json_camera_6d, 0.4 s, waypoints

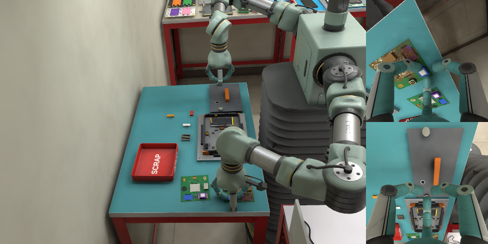R 153 -162 1366, 9 78 62, 83 28 -48, 17, tips 0 -16 133, 14 9 133, -14 9 132. L 148 239 1007, 8 78 62, -3 62 -78, 24, tips 0 20 133, 18 -10 133, -17 -9 133. Base. Camera 825, -9 -78 -62
{"right": {"position": [0.153, -0.162, 1.366], "rotation": [0.545, -0.558, 0.626, 0.834, 0.281, -0.475], "gripper": 0.017, "thumb": [0.000, -0.016, 0.133], "index": [0.014, 0.009, 0.133], "middle": [-0.014, 0.009, 0.132]}, "left": {"position": [0.148, 0.239, 1.007], "rotation": [0.996, -0.045, -0.078, -0.033, 0.625, -0.780], "gripper": 0.024, "thumb": [0.000, 0.020, 0.133], "index": [0.018, -0.010, 0.133], "middle": [-0.017, -0.009, 0.133]}, "base": [0.000, 0.000, 0.000]}

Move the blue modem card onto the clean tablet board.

{"right": {"position": [0.153, -0.162, 1.366], "rotation": [0.545, -0.557, 0.627, 0.834, 0.280, -0.476], "gripper": 0.017, "thumb": [0.000, -0.016, 0.133], "index": [0.015, 0.008, 0.133], "middle": [-0.015, 0.009, 0.132]}, "left": {"position": [0.147, 0.239, 1.007], "rotation": [0.996, -0.045, -0.078, -0.033, 0.625, -0.780], "gripper": 0.007, "thumb": [0.000, 0.017, 0.130], "index": [0.011, -0.006, 0.129], "middle": [-0.010, -0.006, 0.129]}, "base": [0.000, 0.000, 0.000]}
